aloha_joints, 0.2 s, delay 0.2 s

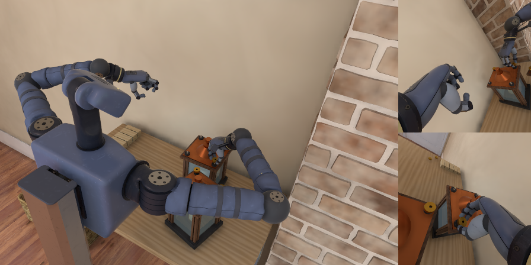R joints 84 67 -84 112 101 -53 -21, 492 -205 1085, 3 5 -100, 47 88 6, 18, tips 15 29 124, 24 62 125, 6 61 125, -10 41 57, -21 40 53. L joints 97 66 -72 128 83 -46 27, 479 116 1282, 33 -34 -88, -62 63 -47, 18, tips 17 -24 106, 17 -70 108, 6 -44 74, -10 -40 66, -21 -39 60. Torso joints 781. Base. Camera -450 -606 1994, 71 36 -61, 51 -86 7
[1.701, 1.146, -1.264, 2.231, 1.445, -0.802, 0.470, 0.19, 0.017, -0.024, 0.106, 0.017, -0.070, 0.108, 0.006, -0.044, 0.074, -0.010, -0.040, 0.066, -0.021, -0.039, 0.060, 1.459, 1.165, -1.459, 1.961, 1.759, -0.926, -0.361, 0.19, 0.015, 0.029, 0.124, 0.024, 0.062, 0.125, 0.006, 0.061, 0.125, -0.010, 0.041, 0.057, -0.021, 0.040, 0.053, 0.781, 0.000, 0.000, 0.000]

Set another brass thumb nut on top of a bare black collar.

[1.701, 1.145, -1.264, 2.230, 1.445, -0.803, 0.470, 0.19, 0.017, -0.023, 0.106, 0.017, -0.071, 0.108, 0.007, -0.043, 0.074, -0.010, -0.040, 0.066, -0.021, -0.039, 0.059, 1.446, 1.165, -1.464, 1.961, 1.749, -0.912, -0.365, 0.03, 0.017, 0.047, 0.118, 0.022, 0.052, 0.122, 0.006, 0.052, 0.122, -0.010, 0.042, 0.056, -0.020, 0.039, 0.053, 0.781, 0.000, 0.000, 0.000]
